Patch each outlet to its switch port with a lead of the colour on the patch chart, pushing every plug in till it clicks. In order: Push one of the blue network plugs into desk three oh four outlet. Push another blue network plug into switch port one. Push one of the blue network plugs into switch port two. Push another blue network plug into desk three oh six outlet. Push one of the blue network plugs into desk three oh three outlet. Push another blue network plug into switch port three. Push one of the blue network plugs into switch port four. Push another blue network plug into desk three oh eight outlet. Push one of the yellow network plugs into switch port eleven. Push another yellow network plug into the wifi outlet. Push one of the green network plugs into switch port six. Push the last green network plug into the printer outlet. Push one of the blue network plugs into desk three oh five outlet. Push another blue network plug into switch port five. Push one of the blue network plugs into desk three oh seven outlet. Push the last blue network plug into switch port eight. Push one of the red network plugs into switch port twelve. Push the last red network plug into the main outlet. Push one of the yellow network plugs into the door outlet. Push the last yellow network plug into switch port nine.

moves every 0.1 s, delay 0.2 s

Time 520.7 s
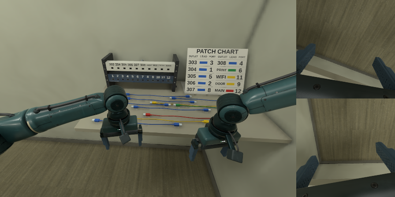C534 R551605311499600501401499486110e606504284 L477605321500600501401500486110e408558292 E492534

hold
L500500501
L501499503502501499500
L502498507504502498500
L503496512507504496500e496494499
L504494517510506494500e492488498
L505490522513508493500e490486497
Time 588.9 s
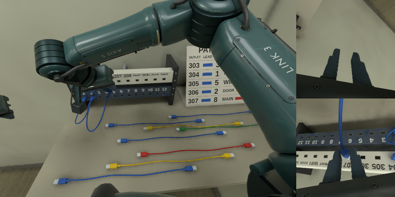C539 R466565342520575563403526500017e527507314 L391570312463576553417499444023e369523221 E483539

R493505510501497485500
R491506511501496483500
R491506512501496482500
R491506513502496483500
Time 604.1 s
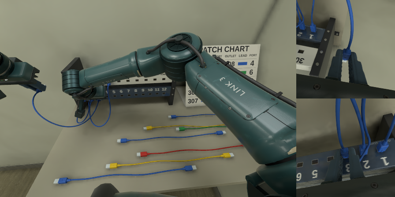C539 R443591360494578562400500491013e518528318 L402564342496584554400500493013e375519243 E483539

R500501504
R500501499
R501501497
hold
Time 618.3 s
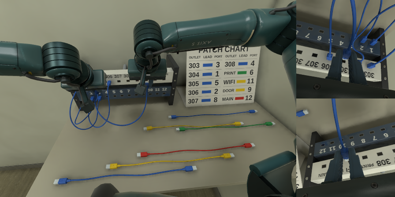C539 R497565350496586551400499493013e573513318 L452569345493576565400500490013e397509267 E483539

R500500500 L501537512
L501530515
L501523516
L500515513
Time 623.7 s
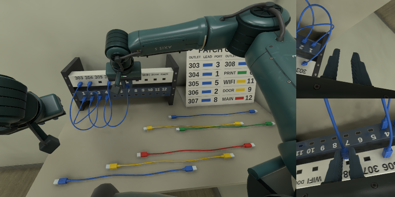C539 R479571357495586550400499491013e555515322 L426570311463576554417500444023e384505247 E483539

R499499507502500500500
R499499508502500500500
R499499507
R499500507
R499500508
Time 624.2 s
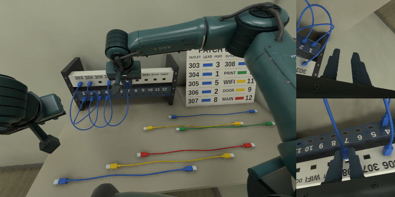C539 R478571360495585552400499492013e555515322 L426570311463576554417499444023e384505247 E483539

R499501509
R499501511
R499501513
R499501515
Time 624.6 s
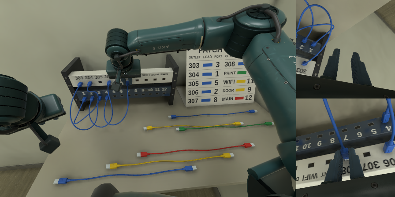C539 R478571362495585552400500492013e554516323 L426570311463576554417500444023e383505248 E483539

hold
R499501509
R500501504
R500501499
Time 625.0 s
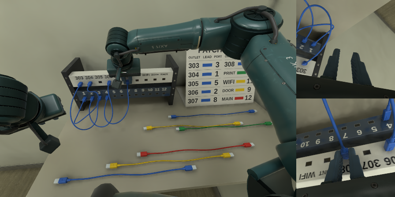C539 R478571364495586551400500491013e553517323 L426570311463576554417500444023e383505248 E483539

R500501497
hold
hold
R500500498499500500510 L500499499500497500500
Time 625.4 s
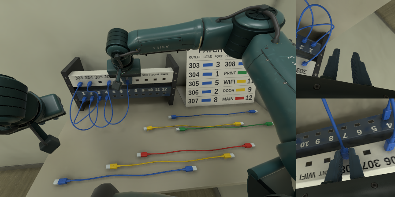C539 R478571363495585553400499492013e554516322 L426570311463576554417499444023e384505247 E483539

R500500497 L500499499500494500500
R501496495 L501498499500489500500
R502492493500501500500 L501497499499485499500
R504486488500502500500 L501496499499483499500
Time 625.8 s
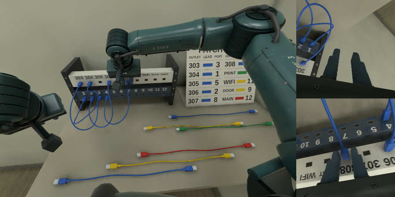C539 R478571363495585552400499491023e554516322 L426570311460576551421500439023e386504250 E483539

R506483484501503500500 L501496498499482499500
R512485484502507500500 L501496498499481499500
R518491486502511500500 L501496498498481499500e516493513
R523496489502515500500 L501496499498481499500
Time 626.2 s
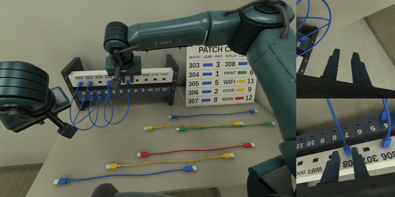C539 R480565357497585553400499495023e556512321 L427568310450577539438500421023e392502256 E483539

R526499491503517499500 L501496499499482499500
R527500491503518499500 L501496498500482498500
R527500491503518499500 L500496498500481498500
R526500491503518499500 L501496498500481499500
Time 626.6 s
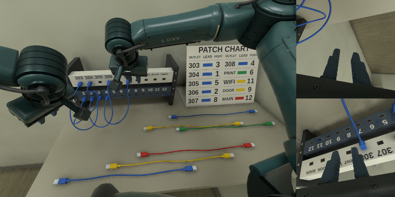C539 R490563353509582556401500517023e559509319 L427567309443579523461499408023e397500260 E483539

R524500492502516499500 L501496499499482499500
R518500494501512499500 L501496499500482498500
R512500496501508499500 L501496499500482498500e508498505
R506500498501504499500 L501497498500482498500e511493503
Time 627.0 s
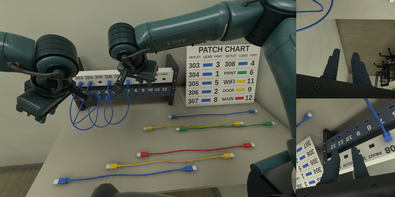C539 R500563349523580555408499540023e561508318 L427565309442581507488499401023e400500264 E483539

L501497498500483499500e513489501
L501497499500487499500
L500498500500492499500
hold
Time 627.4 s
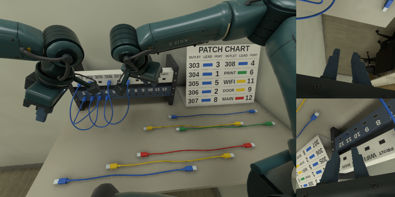C539 R502563348527580554410500544023e561508318 L428564308444582492513499401023e405497265 E483539

L500500500500499500500
L500500499
hold
B500500499
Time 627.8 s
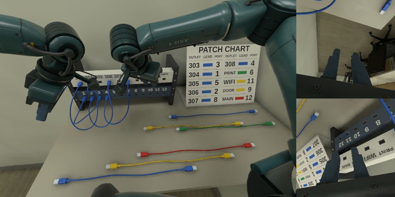C539 R502563348527580554410500544023e561508318 L428563308445583489518499402023e405497265 E483539

B500499493
B500498481
B501497467
B501495454
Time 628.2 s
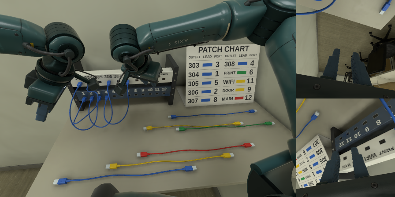C539 R502563348527579554410500544023e563508318 L428563308445583490518499402023e406497266 E483539

B501494443
B501493433
B502493427
B502492423
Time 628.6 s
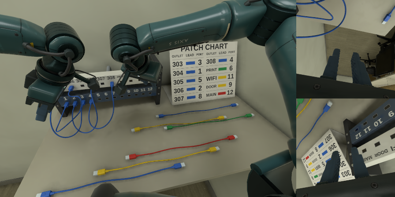C539 R502563348527580554410500544023e564508317 L428563308445583490518499402023e406497268 E483539

B502492422
B502492423
B502493428
B502493435
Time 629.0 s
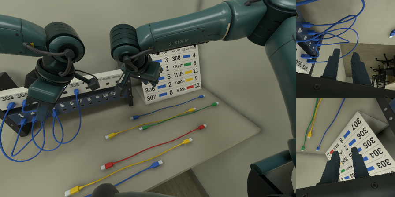C539 R502563348527580554410500544023e565508317 L428563308445583489518499402023e406497268 E483539

B501494444
B501495454
L500500500 B501497467
B501498482
